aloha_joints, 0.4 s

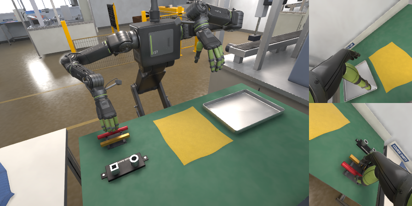R joints -34 76 26 118 62 -53 19, 400 -426 64, 0 -3 -100, 100 9 0, 30, tips 15 24 124, 21 69 125, 4 69 125, -12 70 122, -28 72 109. L joints 103 18 -77 98 68 -98 76, 495 3 300, 0 0 -100, -100 0 0, 96, tips 15 12 123, 21 -106 124, 4 -106 125, -13 -107 122, -28 -104 102. Torso joints 386. Base. Camera 1005 -453 571, -76 31 -57, 42 90 -7
[1.799, 0.313, -1.346, 1.713, 1.188, -1.707, 1.329, 1.00, 0.015, 0.012, 0.123, 0.021, -0.106, 0.124, 0.004, -0.106, 0.125, -0.013, -0.107, 0.122, -0.028, -0.104, 0.102, -0.594, 1.318, 0.460, 2.058, 1.084, -0.932, 0.339, 0.31, 0.015, 0.024, 0.124, 0.021, 0.069, 0.125, 0.004, 0.069, 0.125, -0.012, 0.070, 0.122, -0.028, 0.072, 0.109, 0.386, 0.000, 0.000, 0.000]

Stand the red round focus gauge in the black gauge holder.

[1.799, 0.313, -1.346, 1.713, 1.188, -1.707, 1.329, 1.00, 0.015, 0.012, 0.123, 0.021, -0.106, 0.124, 0.004, -0.106, 0.125, -0.013, -0.107, 0.122, -0.028, -0.104, 0.102, -0.580, 1.331, 0.370, 2.033, 1.041, -0.860, 0.367, 0.31, 0.015, 0.025, 0.124, 0.021, 0.069, 0.126, 0.004, 0.069, 0.125, -0.012, 0.070, 0.122, -0.028, 0.072, 0.109, 0.386, 0.000, 0.000, 0.000]
